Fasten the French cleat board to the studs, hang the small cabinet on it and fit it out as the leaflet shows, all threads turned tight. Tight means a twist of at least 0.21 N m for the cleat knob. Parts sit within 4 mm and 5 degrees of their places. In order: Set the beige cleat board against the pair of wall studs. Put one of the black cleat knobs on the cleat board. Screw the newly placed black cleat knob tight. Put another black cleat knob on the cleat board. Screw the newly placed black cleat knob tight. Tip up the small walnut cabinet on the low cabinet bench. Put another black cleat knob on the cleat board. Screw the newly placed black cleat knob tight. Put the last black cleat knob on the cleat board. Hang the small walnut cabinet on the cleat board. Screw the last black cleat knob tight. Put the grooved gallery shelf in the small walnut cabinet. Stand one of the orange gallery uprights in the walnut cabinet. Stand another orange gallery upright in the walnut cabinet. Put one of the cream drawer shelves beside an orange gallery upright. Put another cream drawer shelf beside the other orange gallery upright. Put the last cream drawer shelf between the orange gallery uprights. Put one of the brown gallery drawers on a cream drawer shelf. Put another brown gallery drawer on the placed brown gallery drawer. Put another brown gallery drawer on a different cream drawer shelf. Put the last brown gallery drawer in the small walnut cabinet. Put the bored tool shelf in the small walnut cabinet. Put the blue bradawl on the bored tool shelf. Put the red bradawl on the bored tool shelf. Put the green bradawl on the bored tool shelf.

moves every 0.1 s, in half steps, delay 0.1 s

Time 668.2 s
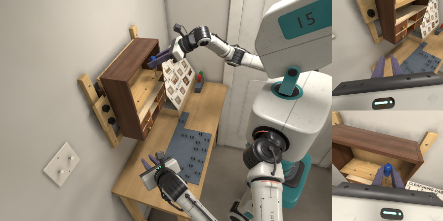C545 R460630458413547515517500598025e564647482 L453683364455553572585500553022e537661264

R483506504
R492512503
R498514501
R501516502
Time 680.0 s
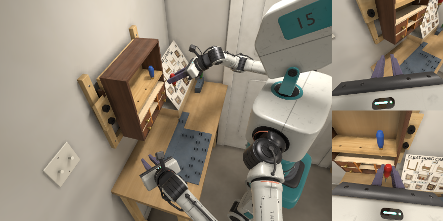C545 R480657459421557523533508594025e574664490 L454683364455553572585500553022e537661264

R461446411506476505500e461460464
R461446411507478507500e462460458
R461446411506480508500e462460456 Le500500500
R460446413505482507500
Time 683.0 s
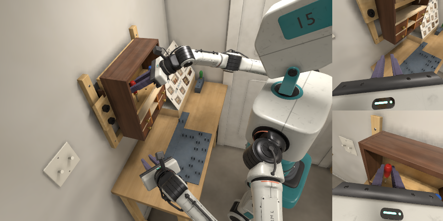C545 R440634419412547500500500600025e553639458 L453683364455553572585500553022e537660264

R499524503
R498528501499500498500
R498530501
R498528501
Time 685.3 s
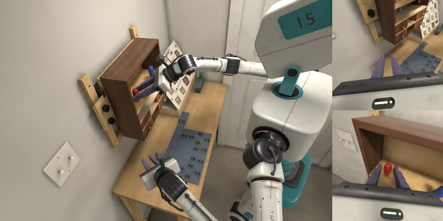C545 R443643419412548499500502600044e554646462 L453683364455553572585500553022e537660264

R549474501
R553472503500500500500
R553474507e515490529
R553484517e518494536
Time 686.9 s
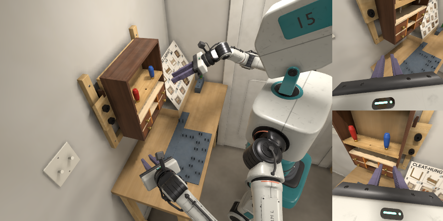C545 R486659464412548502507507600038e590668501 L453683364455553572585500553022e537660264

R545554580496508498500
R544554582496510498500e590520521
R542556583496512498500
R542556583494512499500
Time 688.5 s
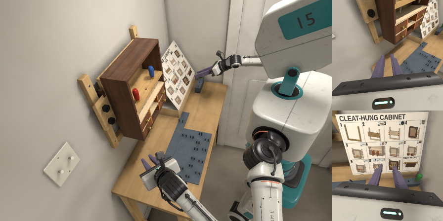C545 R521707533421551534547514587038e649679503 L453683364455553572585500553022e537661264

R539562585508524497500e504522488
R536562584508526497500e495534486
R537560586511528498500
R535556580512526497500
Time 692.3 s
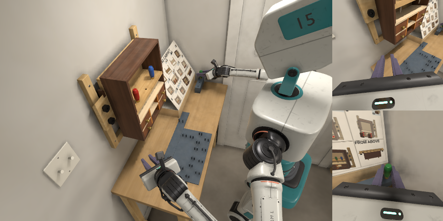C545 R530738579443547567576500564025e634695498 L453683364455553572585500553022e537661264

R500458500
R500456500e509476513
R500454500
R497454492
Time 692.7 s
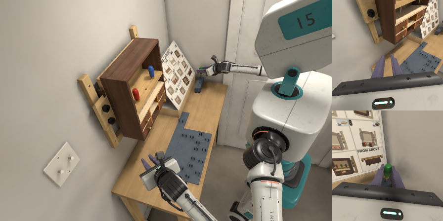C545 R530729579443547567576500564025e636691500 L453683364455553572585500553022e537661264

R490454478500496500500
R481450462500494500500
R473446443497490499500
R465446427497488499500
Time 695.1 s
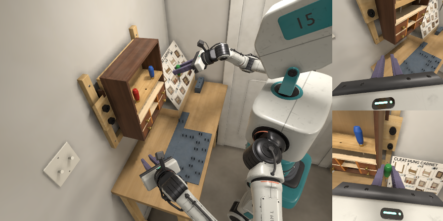C545 R487658479417548527531501595025e588672499 L453683364455553572585500553022e537661264

R462444412501490502500
R460444413501490502500
R460444413498492501500
R461444415498492501500
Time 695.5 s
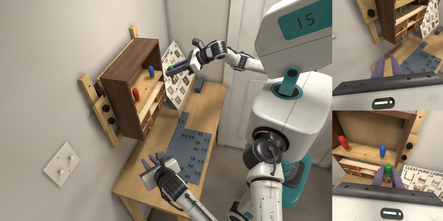C545 R478646460414548521523500597025e573662491 L453683364455553572585500553022e537661264

R461444415501492502500
R460448423
R459456436501496502500
R461468457499496503500
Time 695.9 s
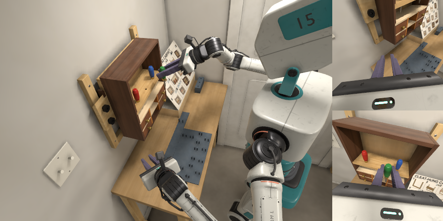C545 R470636444414548517519500598025e561650478 L453683364455553572585500553022e537661264

R465480478
R474490494
R483496500
R489498502
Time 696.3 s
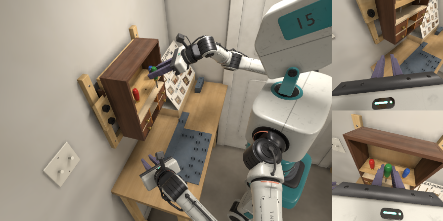C545 R462630436413547515518500598025e557645471 L453683364455553572585500553022e537661264

hold
hold
hold
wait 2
R491502501
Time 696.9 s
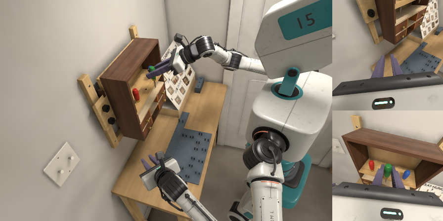C545 R460630436413547515517500598025e557645470 L453683364455553572585500553022e537661264

R478504503
R467504508
R462502512
R463500513
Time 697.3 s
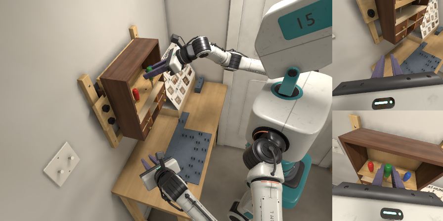C545 R456630437413547515517500598025e557645469 L453683364455553572585500553022e537661264

R467502513e498490494
R477504509
R485508506
R492510503
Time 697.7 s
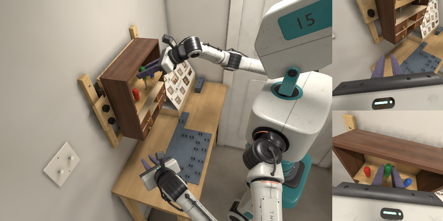C545 R449631440413547515517500598025e556643467 L453683364455553572585500553022e537661264

R497514499
R500518500
R501520502
R499522503499500498500
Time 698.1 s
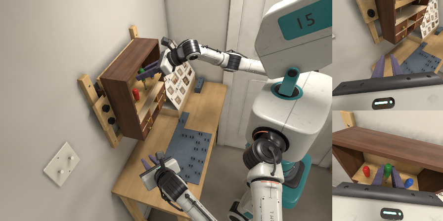C545 R448634440413547515517500598025e556645467 L453683364455553572585500553022e537661264

R499524503496500498500
R499528503
R501528502
R500526500
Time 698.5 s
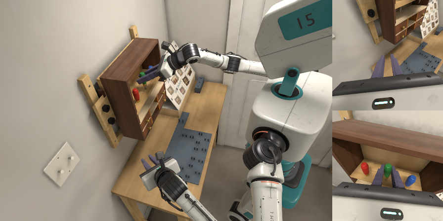C545 R448639440413548514517502598025e556649468 L453683364455553572585500553022e537661264

R500522500499500498500
R500518500
R500514500
R500508500
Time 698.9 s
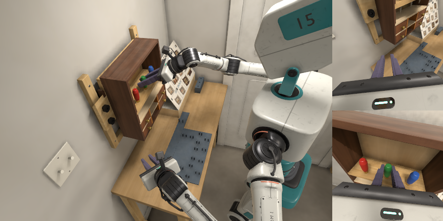C545 R448644440413548514517502598025e557652469 L453683364455553572585500553022e537661264

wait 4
R500506500499500498519
hold
hold
hold
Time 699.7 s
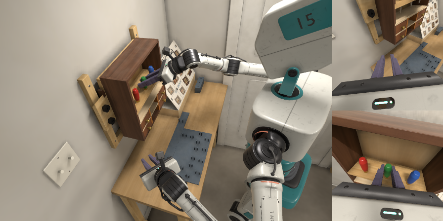C545 R448645440413547514517503598025e557653469 L454683364455553572585500553022e537661264

hold
R500498500
R503496501
R509494499
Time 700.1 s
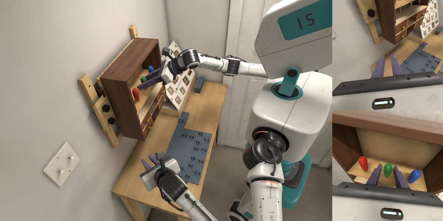C545 R448645440413548514517503598044e557653469 L453683364455553572585500553022e537661264

R518490498
R528484495
R539478493
R548474492
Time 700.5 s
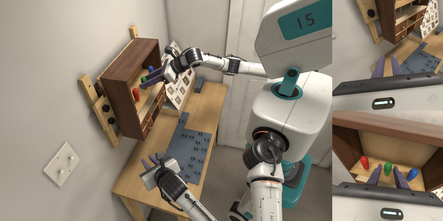C545 R452643440413548514517503598044e557653471 L453683364455553572585500553022e537661264

R550476495
R548486499
R545506506502500499500e516504528
R542528519e524524535
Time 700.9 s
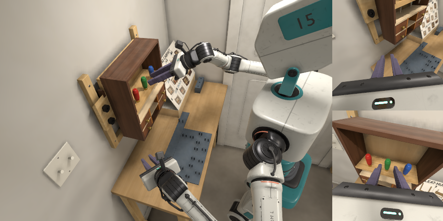C545 R462638438413548514517503598044e559652474 L453683364455553572585500553022e537661264

R540548533e533544541 Le500500500
R539568543
R538576552502498499500
R538572556
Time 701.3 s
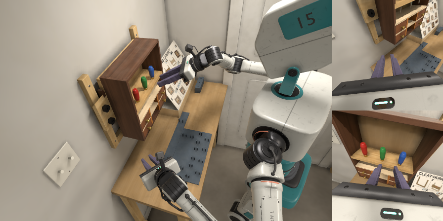C545 R471648445413548514517502599044e566661483 L454683364455553572585500553022e537661264

R543570560501498497500
R546564563
R548556567501498497500
R550550570
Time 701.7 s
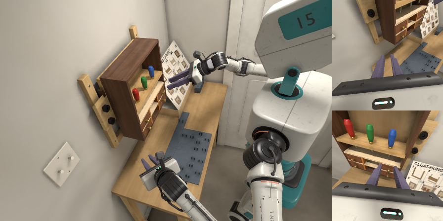C545 R481663458413548513516501599044e581674494 L453683364455553572585500553022e537661264

R554542575501498497500e595520544
R555536576501498497500
R559526579501496497500
R560516577499496496500
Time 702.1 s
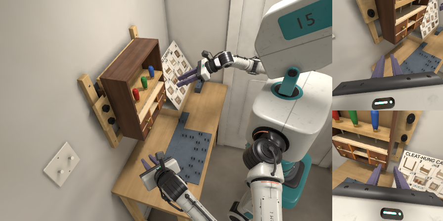C545 R491672472414549512514500599044e602680503 L453683364455553572585500553022e537661264

R557506573499496496500
R551502564499496496500
R541498549501496497500
R528498534501496497500
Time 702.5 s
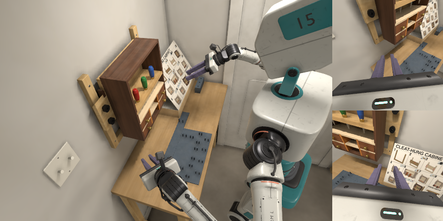C545 R505675490415552509510500599044e623678508 L453683364455553572585500553022e537661264

R515498519
R506500508
R501500502
hold
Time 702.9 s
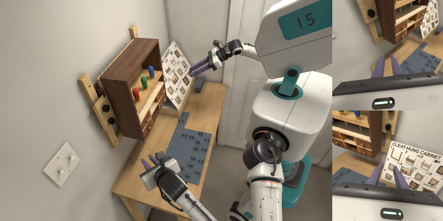C545 R509674494415553507508500600044e629676508 L453683364455553572585500553022e537661264

hold
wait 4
R498502501
hold
hold
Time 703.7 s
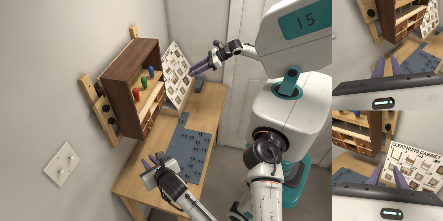C545 R509674495415553507509500600044e629676508 L453683364455553572585500553022e537661264

hold
hold
hold
hold
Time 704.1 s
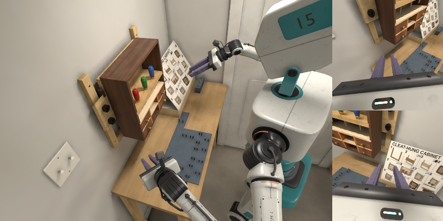C545 R509675495415553507509500600044e629676508 L453683364455553572585500553022e537661264

hold
hold
hold
hold
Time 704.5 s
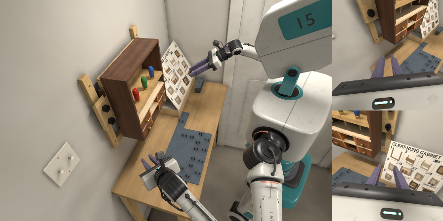C545 R509675495415553507509500600044e629676508 L453683364455553572585500553022e537661264

done
